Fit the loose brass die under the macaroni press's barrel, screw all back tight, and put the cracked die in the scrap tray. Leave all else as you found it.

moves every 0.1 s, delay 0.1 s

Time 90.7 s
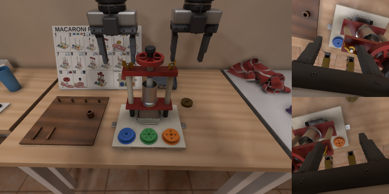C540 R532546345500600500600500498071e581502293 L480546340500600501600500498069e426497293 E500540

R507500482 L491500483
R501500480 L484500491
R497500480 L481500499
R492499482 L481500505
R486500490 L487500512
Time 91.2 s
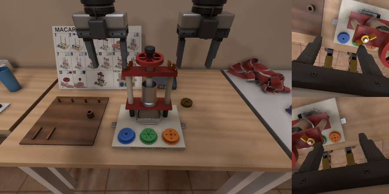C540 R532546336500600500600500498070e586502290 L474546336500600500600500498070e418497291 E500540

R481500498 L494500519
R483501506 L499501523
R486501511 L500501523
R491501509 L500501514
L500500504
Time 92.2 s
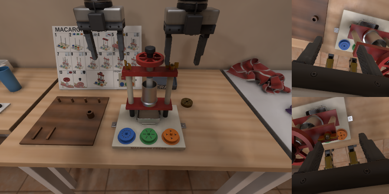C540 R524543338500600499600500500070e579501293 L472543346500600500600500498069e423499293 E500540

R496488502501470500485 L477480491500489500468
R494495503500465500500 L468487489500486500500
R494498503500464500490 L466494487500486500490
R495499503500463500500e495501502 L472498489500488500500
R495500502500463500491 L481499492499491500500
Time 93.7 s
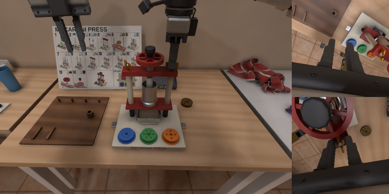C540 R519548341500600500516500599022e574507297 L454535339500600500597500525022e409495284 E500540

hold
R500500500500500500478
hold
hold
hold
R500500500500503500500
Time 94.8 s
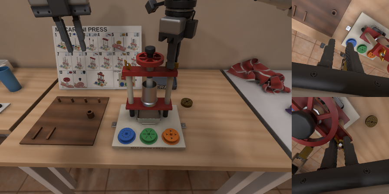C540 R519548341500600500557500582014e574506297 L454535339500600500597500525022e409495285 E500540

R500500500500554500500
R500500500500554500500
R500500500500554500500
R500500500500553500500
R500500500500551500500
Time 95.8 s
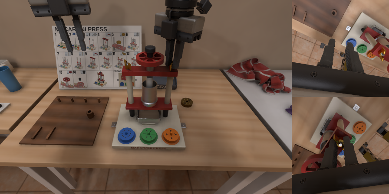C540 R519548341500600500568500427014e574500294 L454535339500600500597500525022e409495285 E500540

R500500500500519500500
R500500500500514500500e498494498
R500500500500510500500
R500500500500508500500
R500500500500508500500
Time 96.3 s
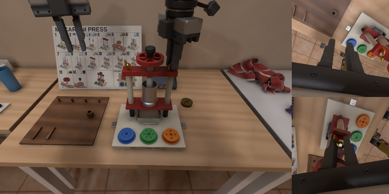C540 R519548341500600500544500410014e573498293 L454535339500600500597500525022e409495285 E500540

R500500500500508500500
R500500501500508500500
R500500501500513500500
R500500501500518500500
R500500500500520500500
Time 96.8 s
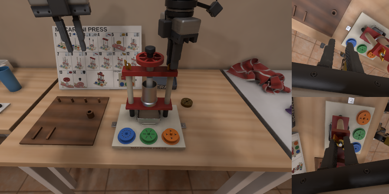C540 R519548341500600500526500404014e573497293 L454535340500600500597500525022e409495285 E500540

R500500500500521500500
R500500501500521500500
R500500501500521500500
R500500501500521500500
R500500501500520500500
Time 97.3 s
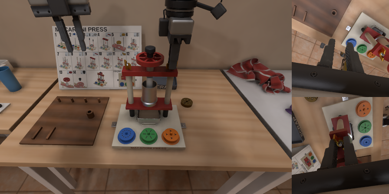C540 R519548341500600500494500400014e572496292 L454535340500600500597500525022e409495285 E500540

R500500501500516500500
R500500501500511500500
R500500501500510500500
R500500500500498500500
hold
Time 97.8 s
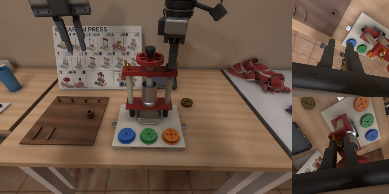C540 R519548341500600500473500404015e572495292 L454535339500600500597500525022e409495285 E500540

hold
hold
hold
R500500500500498500505 L511501501500499500500
R500500500500494500510 L524502501
R500500500500493500505 L536503502500498500500
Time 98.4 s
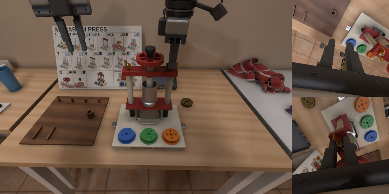C540 R519548341500600500479500402014e572495292 L456536340500600500597500526022e410495285 E500540

R500498500500493500500 L543503503500497500500
R500488500 L547504503500497500500e536496512
R502478500500498500500 L547504502500497500500e536496510
R506473498501494501500 L539506502e530500509
R513476495502487503507 L528511502500499500500
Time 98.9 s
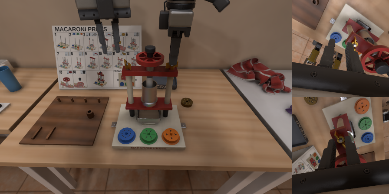C540 R519543341500600500489500401019e572494291 L479537341500600500595500531022e427493292 E500540

R526487492503477504500 L515517501500499500500
R535498489504468505505 L505519500
R538503488506464506500 L500518500
R537506489507463505505 L499514500
R533509493508463505500 L499508500
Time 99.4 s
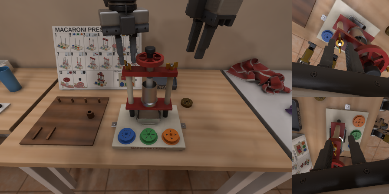C540 R534537336490599505535508407031e590496284 L486546341500600500595500532022e432497295 E500540

R528513497509463504505
R524517501511464503500
R519521505511464503505
R514527510512464503500
R509531514513464502506e512521495
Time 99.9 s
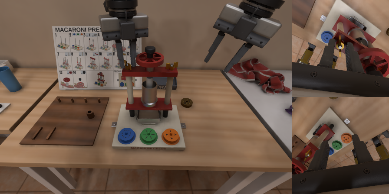C540 R549547335475596512588527460046e610511276 L486548341500600500595500532022e431498295 E500540

R505534518515465501500e508519498
R502536520516465501505
R502538521516466501500
R501538521517466500505
R501537521519466500500
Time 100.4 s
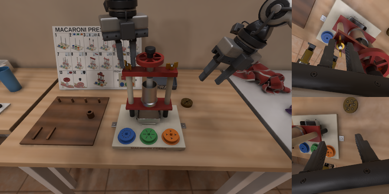C540 R551564344464591518592532524057e612521276 L486548341500600500595500532022e431498295 E500540

R501537521520467500505
R502537521520468499500
R501535520520470498500
R500528516517476498500
R501520511512483499500
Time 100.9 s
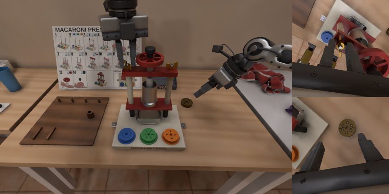C540 R552585356452584524559511580067e611534279 L486548341500600500595500532022e431498295 E500540

R500511505507491500500
R500503501503497500503
hold
hold
hold
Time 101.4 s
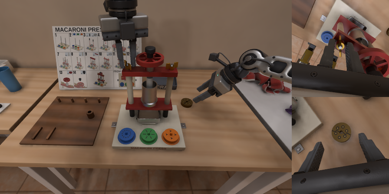C540 R552590359449582526545500589070e610538279 L486548341500600500595500532022e431498295 E500540

hold
hold
hold
L500501500
hold
hold
L500501500500500500478
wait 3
L500501500500509500500
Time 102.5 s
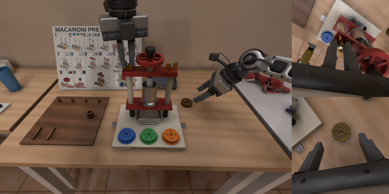C540 R552590359449582526545500589070e611538279 L486548341500600500595500532014e431498295 E500540

L500501500500526500500e500502501
L500501500500540500500
L500501500500549500500
L500501500500554500500e498507503
L500501500500555500500
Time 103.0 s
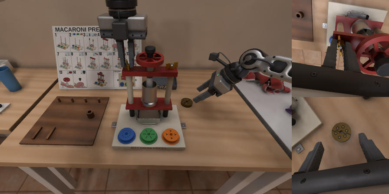C540 R552590359449582526545500589070e610538279 L486548341500600500598500479014e430500296 E500540

L500501500500555500500
L500501501500555500500e499507503
L500501501500554500500
L500501501501553500500
L500501501501548500500e499505502
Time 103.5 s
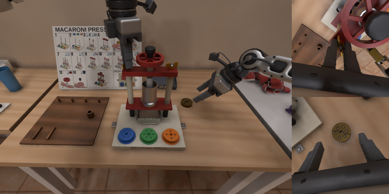C540 R552590359449582526545500589070e610538279 L486548341500600500524500403014e429505298 E500540

L500501501500542500500
L500501501500534500500
L500501501501526500500
L500501501501519500500
L500501501500512500500
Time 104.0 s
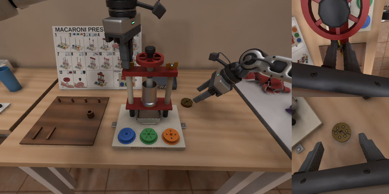C540 R552590359449582526545500589070e611538279 L486548341500600500461500408014e429507299 E500540

L500501501500508500500
L500501501501508500500
L500501501501508500500e500497499
Re499496502 L500501501500508500500
L500501501500507500500
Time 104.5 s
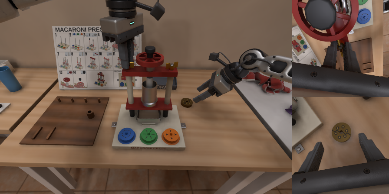C540 R552590359449582526545500589070e611538279 L486548341500600500449500414014e429506299 E500540

L500501501501507500500
L500501501501508500500
L500501501500508500500
L500501501500508500500
L500501501500508500500
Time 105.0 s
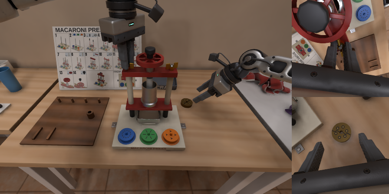C540 R552590359449582526545500589070e610537279 L486548341500600500439500421014e429507299 E500540

L500501501500510500500
L500501501500516500500
L500501501501517500500
L500501501501512500500
L500500501500509500500
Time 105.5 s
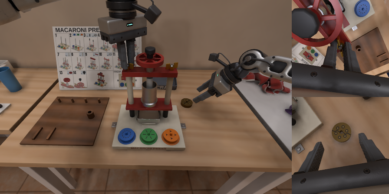C540 R552590359449582526545500589070e610537279 L486548341500600500424500435014e429508299 E500540

L500500501500508500500
L500500501500508500500
L500500501501508500500
L500500501501508500500
L500500501500509500500
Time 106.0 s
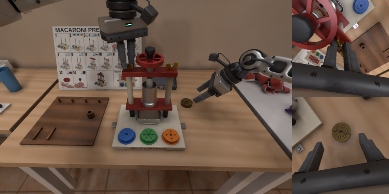C540 R552590359449582526545500589070e610537279 L486548341500600500415500447014e429508299 E500540

L500500501500509500500
L500500501501508500500
L500500501501508500500
L500500501500508500500
L500500501500509500500
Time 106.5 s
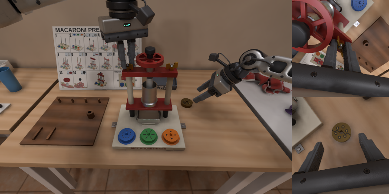C540 R552590359449582526545500589070e610537279 L486548341500600500410500457014e429509300 E500540

L500500501501509500500
L500500501501508500500
L500500501500508500500
L500500501500509500500
L500500500500500500500
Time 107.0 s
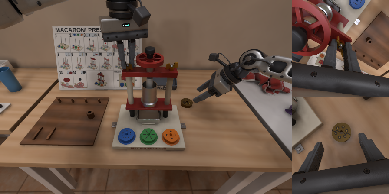C540 R552590359449582526545500589070e610537279 L486548341500600500405500467014e429509300 E500540

hold
hold
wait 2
L500500500500502500500
L500500500500509500500
L500500500500518500500
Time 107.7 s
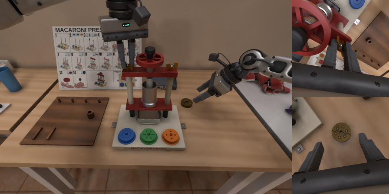C540 R552591359449582526545500589070e610537279 L486548341500600500406500466014e429510300 E500540

L500500500500523500500
L500500500500524500500
L500500500500496500500
hold
hold
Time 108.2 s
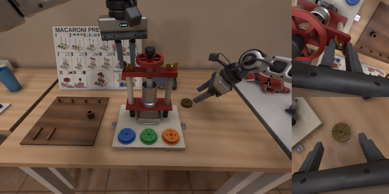C540 R552591359449582526545500589070e610537279 L486548341500600500402500478017e429511300 E500540

hold
hold
R495508503 L500500500500500500493
R490517506 L500500500500497500503
R486522508 L500500500500496500500
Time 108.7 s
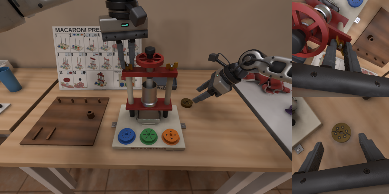C540 R551592359449582526545500589070e610538280 L486548341500600500404500472015e429511300 E500540

R485522508 L500498500500495500500
R488519506 L500488500500497500500
R492514504 L499478500500499500503e505486496
R496507502 L494472498e501481493
R498503501500500500460 L486473495500500500511e493480491
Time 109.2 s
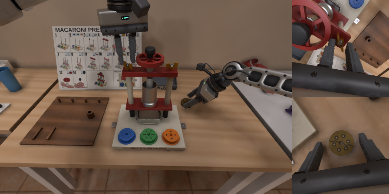C540 R545602363449582526545500589070e604543285 L486543341500600500406500466022e430508299 E500540

R499501501500500500460 L470482491e475485488
R499500500500500500460 L457491487500500500511e461488483
R500500500500500500490 L451495485e456493480
R500500500500500500490 L451496484499500500511e458499480
R500500500500500500490 L451496485e462498477
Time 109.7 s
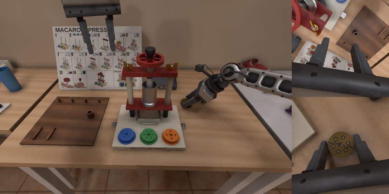C540 R544603363449582526545500589050e603543285 L468535336500600500406501466044e415500291 E500540

L454496486500500501505e466497475
L463496488e474500480
L474497492e482502486
L486499496
hold
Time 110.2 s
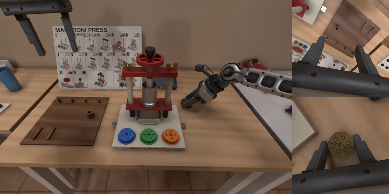C540 R544603363449582526545500589050e603543285 L447533329500600500406500466060e399500280 E500540

hold
hold
hold
R500489500
R499476502500501500500
R494466511500506499500
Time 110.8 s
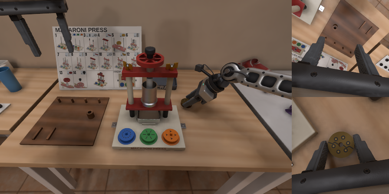C540 R544600363449582526545500589050e604541285 L445533329500600500406500466060e398500279 E500540

R489465520498512498500
R484476531498519498500
R480489540499525498500
R477497543499527498500
R477498544500528499500
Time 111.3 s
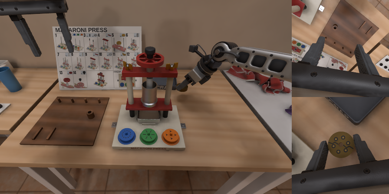C540 R537589376460584536568501573050e594534293 L445533329500600500406500466060e398500280 E500540

R478498543502527500500
R479499541504525501500
R483499533504521501500
R488499523503515501500
R494499512502508501500
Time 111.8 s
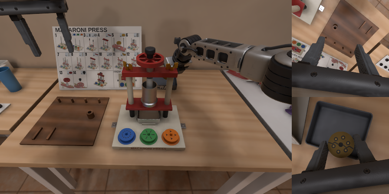C540 R525588399482583553595500532050e562534304 L445533329500600500406500466060e398500279 E500540

hold
R501500501
hold
hold
R501510499
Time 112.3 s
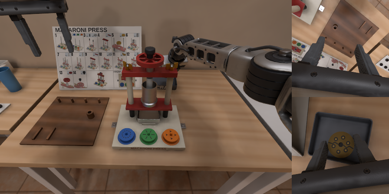C540 R524588401484582555596500528050e560535304 L445533329500600500406500466060e398500280 E500540

R502521498
R502527498
R500526499
R499521500
R500514500
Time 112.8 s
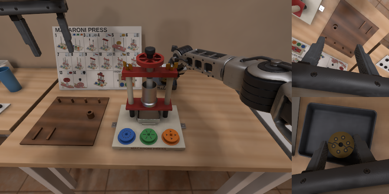C540 R525598400484582555596500528050e559540304 L445533329500600500406500466060e398500280 E500540

R500506500
hold
hold
R500500500500500500515
hold
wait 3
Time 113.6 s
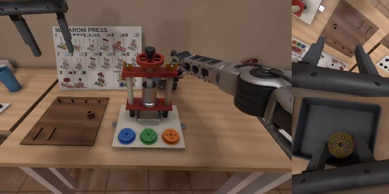C540 R525602401484582555596500528050e558543304 L445533329500600500406500466060e398500280 E500540

hold
hold
hold
R501499499
R502490494
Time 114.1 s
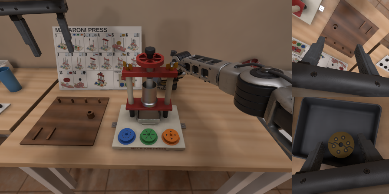C540 R525602400484582555596500528065e558543304 L445533329500600500406500466060e398500280 E500540

R504479488
R508467482e538468497
R512461479
R518458481
R522458484
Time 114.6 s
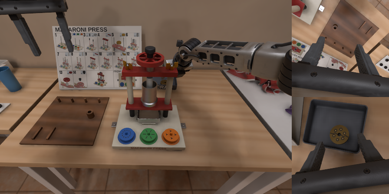C540 R530584391484582556596500528065e577527301 L445532329500600500406500466060e398500280 E500540

R524458486
R523460488
R518468490
R513478493
R507489497
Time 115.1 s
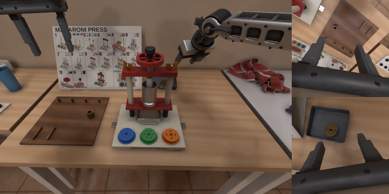C540 R541566385484582555596500528065e588518295 L445532329500600500406500466060e398500280 E500540

R502496499
R500500500
hold
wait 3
R500501501
hold
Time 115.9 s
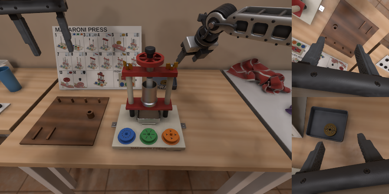C540 R542564385484582555596500528065e590517294 L445532329500600500406500466060e398500280 E500540

hold
hold
hold
hold
hold
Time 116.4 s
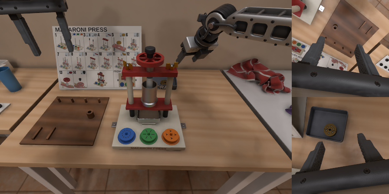C540 R542565385484582555596500528065e590517294 L445532329500600500406500466060e398500280 E500540

hold
hold
hold
hold
hold
